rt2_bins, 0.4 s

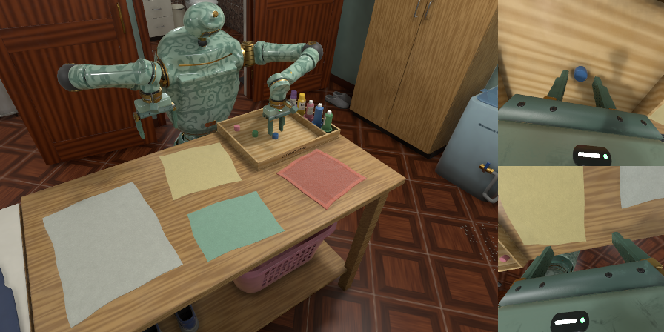R 436 -325 180, -1 0 -100, 0 -100 0, 110. L 501 146 49, 1 0 -100, 1 -100 0, 46. Base. Camera 1393 -556 795, -65 41 -64, 53 85 0

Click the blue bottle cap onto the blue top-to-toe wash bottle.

0 128 128 128 128 128 128 0 128 128 108 128 128 128 148 128 128 128
